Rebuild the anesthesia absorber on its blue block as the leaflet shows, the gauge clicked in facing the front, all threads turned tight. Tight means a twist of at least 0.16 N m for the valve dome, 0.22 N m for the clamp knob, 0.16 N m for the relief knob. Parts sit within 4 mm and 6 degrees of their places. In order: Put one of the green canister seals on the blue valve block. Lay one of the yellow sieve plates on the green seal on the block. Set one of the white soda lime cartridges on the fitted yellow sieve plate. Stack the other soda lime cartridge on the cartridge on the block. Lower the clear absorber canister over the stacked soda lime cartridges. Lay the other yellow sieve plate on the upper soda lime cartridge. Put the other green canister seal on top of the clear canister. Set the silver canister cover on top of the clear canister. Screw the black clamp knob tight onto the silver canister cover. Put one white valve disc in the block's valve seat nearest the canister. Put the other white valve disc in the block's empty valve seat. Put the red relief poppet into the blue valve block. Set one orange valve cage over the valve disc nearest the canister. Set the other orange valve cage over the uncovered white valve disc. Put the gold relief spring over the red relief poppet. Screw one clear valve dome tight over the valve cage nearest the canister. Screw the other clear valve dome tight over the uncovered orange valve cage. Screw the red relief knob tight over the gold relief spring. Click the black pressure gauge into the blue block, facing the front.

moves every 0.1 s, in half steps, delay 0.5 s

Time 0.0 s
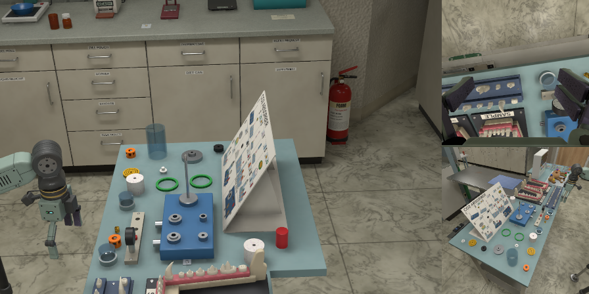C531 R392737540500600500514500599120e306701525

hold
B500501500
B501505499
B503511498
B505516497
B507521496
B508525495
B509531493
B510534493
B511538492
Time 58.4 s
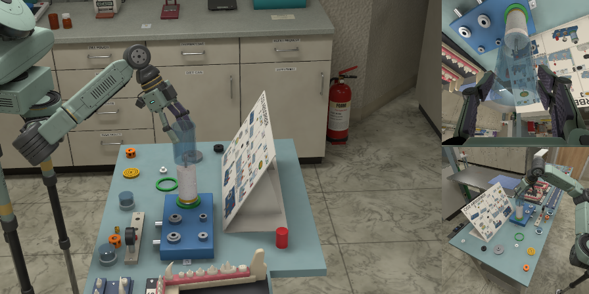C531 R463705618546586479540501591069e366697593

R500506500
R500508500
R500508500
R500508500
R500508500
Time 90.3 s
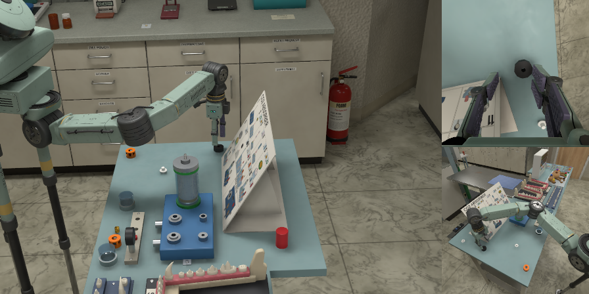C531 R487758707500600500522500598054e427710640

hold
R501514498
R501528498
R498534499
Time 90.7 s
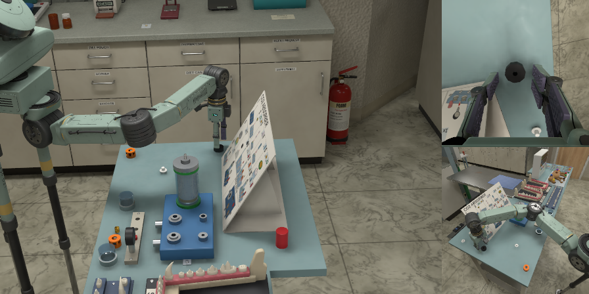C531 R488762709500600500520500598054e429713642

R500528500
R500516500
hold
hold
R500500500500500500477
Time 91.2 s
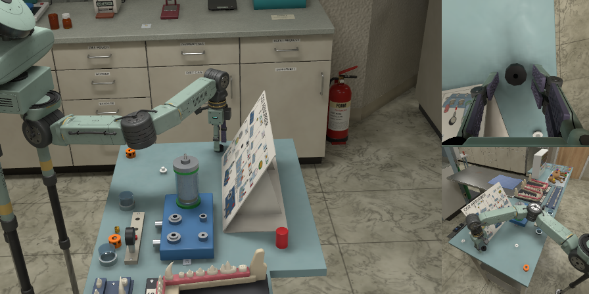C531 R488766709500600500520500598054e429714642

hold
hold
hold
hold
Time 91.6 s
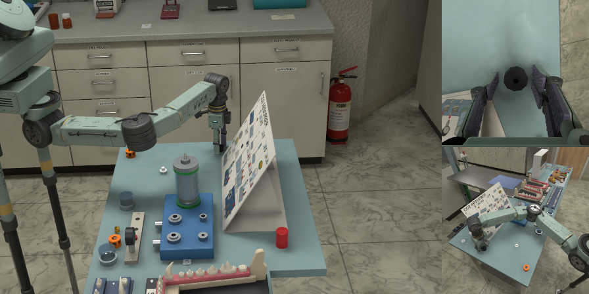C531 R488769709500600500520500598054e429716641

hold
hold
hold
R499478494
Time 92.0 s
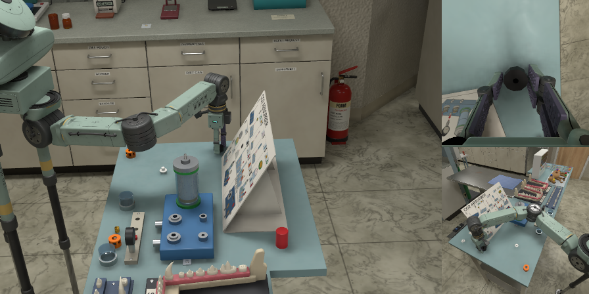C531 R488769709500600500520500598036e429716641

R495456484
R488438453
R481430423
R476426399
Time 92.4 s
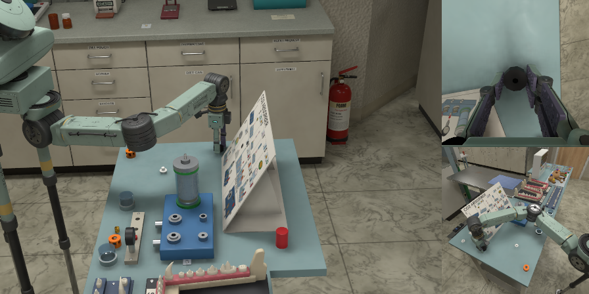C531 R488769709500600500520500598035e429716641

R472428391
R472432388
R472434388e436446439
R473434387e431442445
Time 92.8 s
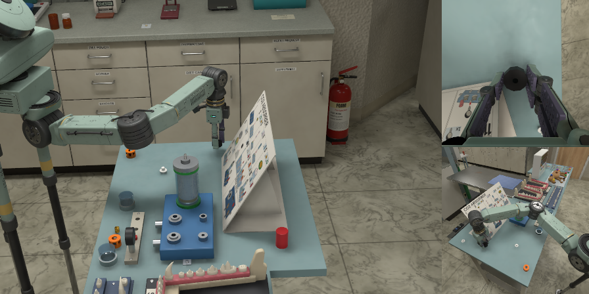C531 R486759703500600500520500598035e427712638

R471432385
R471434385
R472436388
R471434385
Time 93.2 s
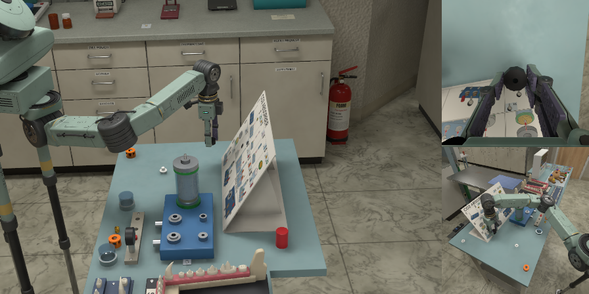C531 R481744680501600500520500598035e416705623

R472434388
R473438389
R474442392
R475452403
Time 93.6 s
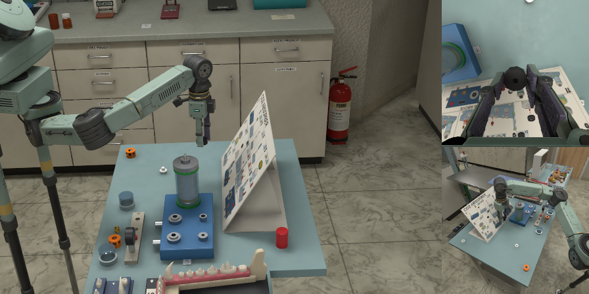C531 R475731657500600500520500598035e403696612

R478468416
R487492445
R495510471
R498512489
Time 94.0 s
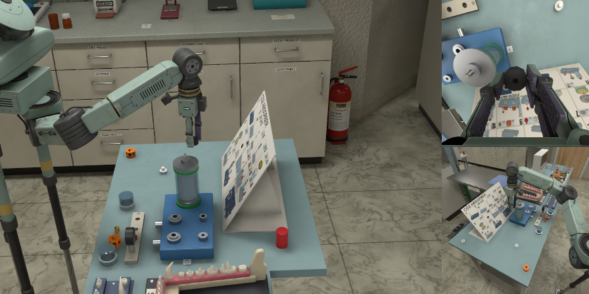C531 R469717633500600500520499598035e392692606

hold
R500502500
hold
hold
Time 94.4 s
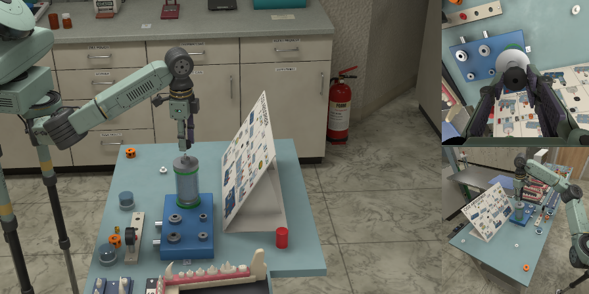C531 R465712618500600500520500598035e386690603

hold
R500502500
R500506500
R500510500
